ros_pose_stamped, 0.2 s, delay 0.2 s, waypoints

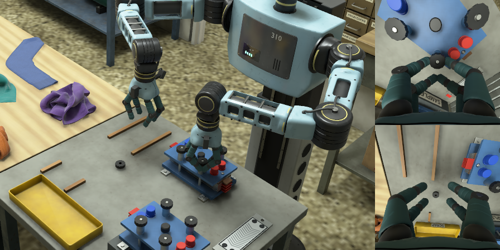R 449 -168 145, 0 0 -100, -13 99 0, 38, tips 18 -27 130, 19 27 131, -19 26 131, -19 -27 131. L 447 72 112, 0 0 -100, -63 77 1, 22, tips 19 19 130, 19 -19 131, -19 -6 126, -19 5 126. Base. Camera 1442 819 1125, -63 -52 -58, -68 73 9
right_pose: {position: {x: 0.4490, y: -0.1678, z: 0.1452}, orientation: {x: 0.065, y: -0.998, z: 0.001, w: 0.002}}
right_gripper: {position: 0.0375}
right_thumb: {thumb_x: 0.0180, thumb_y: -0.0266, thumb_z: 0.1304}
right_index: {index_x: 0.0186, index_y: 0.0272, index_z: 0.1307}
right_middle: {middle_x: -0.0186, middle_y: 0.0264, middle_z: 0.1309}
right_ring: {ring_x: -0.0186, ring_y: -0.0269, ring_z: 0.1307}
left_pose: {position: {x: 0.4471, y: 0.0724, z: 0.1116}, orientation: {x: 0.337, y: -0.941, z: -0.003, w: 0.000}}
left_gripper: {position: 0.0220}
left_thumb: {thumb_x: 0.0186, thumb_y: 0.0189, thumb_z: 0.1302}
left_index: {index_x: 0.0186, index_y: -0.0193, index_z: 0.1308}
left_middle: {middle_x: -0.0186, middle_y: -0.0061, middle_z: 0.1261}
left_ring: {ring_x: -0.0186, ring_y: 0.0055, ring_z: 0.1262}
base: {forward: 0.0000, left: 0.0000, turn_left: 0.000}

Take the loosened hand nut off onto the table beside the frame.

right_pose: {position: {x: 0.4497, y: -0.1682, z: 0.1458}, orientation: {x: 0.065, y: -0.998, z: 0.001, w: 0.002}}
right_gripper: {position: 0.0377}
right_thumb: {thumb_x: 0.0180, thumb_y: -0.0273, thumb_z: 0.1304}
right_index: {index_x: 0.0186, index_y: 0.0277, index_z: 0.1306}
right_middle: {middle_x: -0.0186, middle_y: 0.0260, middle_z: 0.1308}
right_ring: {ring_x: -0.0186, ring_y: -0.0261, ring_z: 0.1309}
left_pose: {position: {x: 0.4304, y: 0.0786, z: 0.1116}, orientation: {x: 0.743, y: -0.670, z: -0.002, w: 0.001}}
left_gripper: {position: 0.0065}
left_thumb: {thumb_x: 0.0185, thumb_y: 0.0099, thumb_z: 0.1277}
left_index: {index_x: 0.0186, index_y: -0.0036, index_z: 0.1261}
left_middle: {middle_x: -0.0186, middle_y: -0.0064, middle_z: 0.1276}
left_ring: {ring_x: -0.0186, ring_y: 0.0049, ring_z: 0.1267}
base: {forward: -0.0001, left: 0.0001, turn_left: 0.000}
